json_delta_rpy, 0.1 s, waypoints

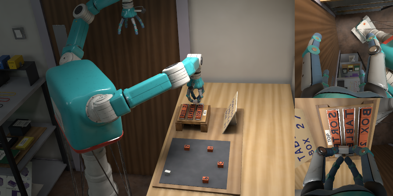R 549 -144 130, -2 -2 -100, -2 100 -2, 21, tips 0 -23 123, 22 0 123, 0 11 118, -10 0 118. L 420 301 419, 0 0 -100, 0 -100 0, 126, tips 0 73 123, 73 0 123, 0 -73 123, -73 0 123. Base. Camera -295 -1533 1092, 33 80 -50, 89 -44 -11

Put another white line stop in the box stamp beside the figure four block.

{"right": {"position": {"x": 6.1, "y": 22.3, "z": -4.0}, "rotation": {"roll": 0.2, "pitch": -0.5, "yaw": 2.9}, "grip": 0.05, "thumb": {"thumb_x": 0.0, "thumb_y": 8.4, "thumb_z": -3.3}, "index": {"index_x": -11.5, "index_y": 0.0, "index_z": -4.4}, "middle": {"middle_x": 0.0, "middle_y": 0.5, "middle_z": 0.2}, "ring": {"ring_x": -0.1, "ring_y": 0.0, "ring_z": -0.2}}, "left": {"position": {"x": 0.6, "y": 0.1, "z": -0.3}}, "base": {"forward": 0.1, "left": 0.0, "turn_left": 0.0}}
